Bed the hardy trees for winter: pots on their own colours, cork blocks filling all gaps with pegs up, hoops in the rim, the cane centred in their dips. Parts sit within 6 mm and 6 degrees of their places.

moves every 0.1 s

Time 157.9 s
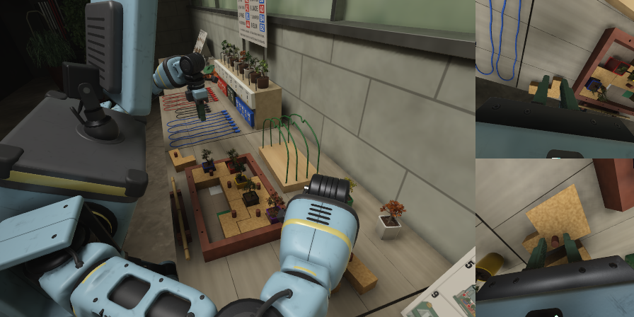C534 R540643344501600501499499600033e499587279 L456610486500600499542499409023e391585518

hold
hold
hold
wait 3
R500494500
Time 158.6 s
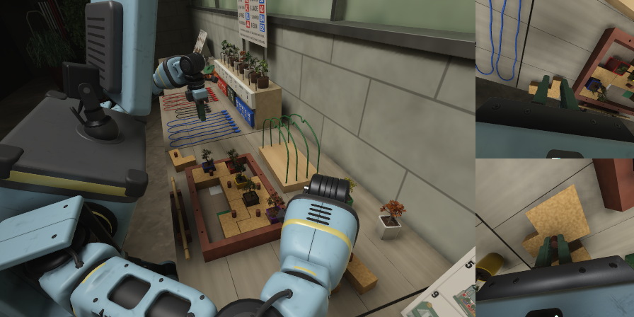C534 R540643344501600501499499600012e499587279 L456610486500600499542499409023e391585518

R500486500500501500500
R498475502500507500500
R496466504500513500500
R493457506499520500500
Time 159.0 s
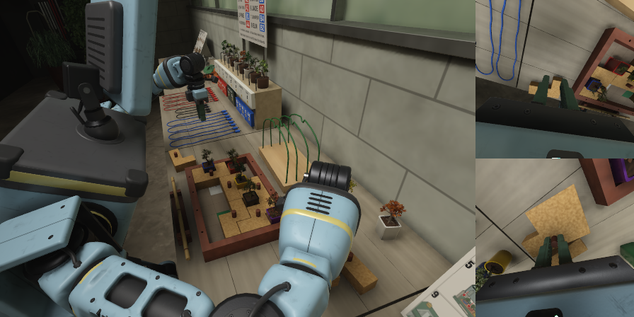C534 R540633345502600501510499600012e499584279 L456610486500600499542499409023e391585518

R491451507499526500500e499475507
R490447509500528500500e499471510
R490447509500529500500
R489448509500530500500
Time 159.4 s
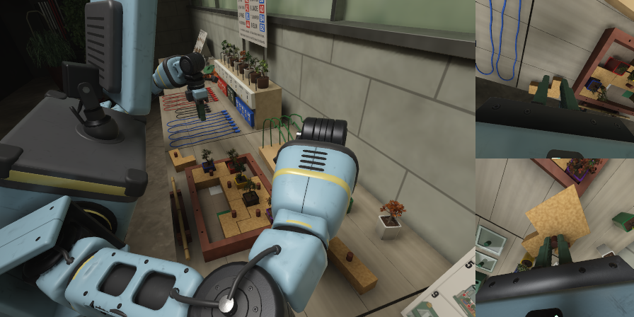C534 R536614348501600500543499590012e499572283 L456610486500600499542499409023e391585518

R487451510499530500500
R480455516500532500500
R473464522500533500500
R465478527500533500500e496477517
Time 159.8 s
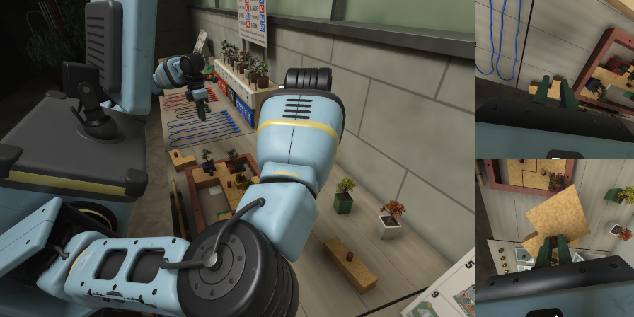C534 R529594354501600499580500561012e498562289 L456610486500600499542499409023e391585518

R460489531500532500500e496479517
R458496533500530500500e497483519
R458499534500529500500e497483522
R458500533500529500500
